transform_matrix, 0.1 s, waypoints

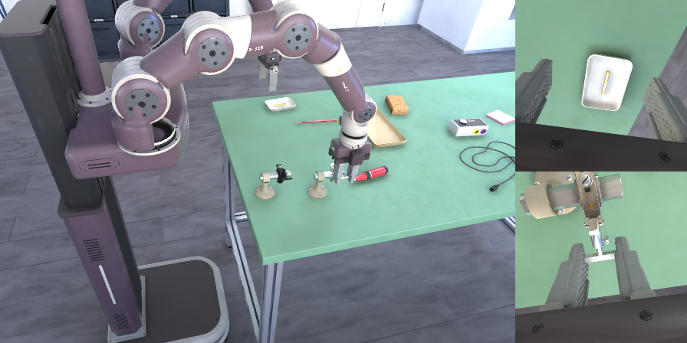R 553 -176 93, 1 0 -100, 100 2 1, 30. L 473 358 128, 1 0 -100, -9 100 0, 94. Base. Camera 117 -881 766, 20 74 -64, 97 -24 3
right matrix: -0.016 1.000 0.010 0.553 1.000 0.016 -0.004 -0.176 -0.004 0.010 -1.000 0.093; gripper: 0.030
left matrix: -0.995 -0.095 0.008 0.473 -0.095 0.995 0.000 0.358 -0.008 -0.001 -1.000 0.128; gripper: 0.094
base: 0.000 0.000 0.000

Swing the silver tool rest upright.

right matrix: -0.017 1.000 0.006 0.553 1.000 0.017 0.010 -0.175 0.010 0.006 -1.000 0.098; gripper: 0.026
left matrix: -0.997 -0.083 0.008 0.472 -0.083 0.997 -0.005 0.359 -0.008 -0.006 -1.000 0.128
base: 0.001 0.000 0.000
